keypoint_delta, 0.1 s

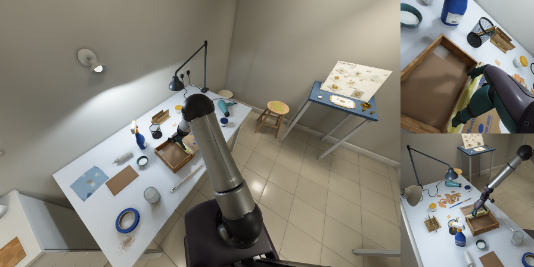R -146 771 559, 14 98 -13, -70 19 69, 96, tips 15 -13 123, 24 105 124, 7 106 125, -10 40 66, -22 39 59. Base. Camera 849, 0 76 65, 100 0 0

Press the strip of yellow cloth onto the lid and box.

R501487498502498498502502497t500500500i500500500m500502500r500500500l500500500 B500500500
